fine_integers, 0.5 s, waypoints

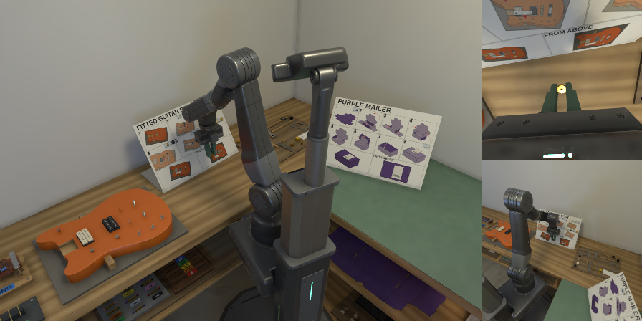R 461 76 975, 0 -1 -100, 25 -97 1, 14. Base. Camera -783 451 1869, 75 -31 -59, -40 -91 -4
46146,7649,97550,31109,3877,-6,1395,0,0,0

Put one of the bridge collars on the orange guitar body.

40603,26524,97456,31174,3898,-10,36,-2,1,0
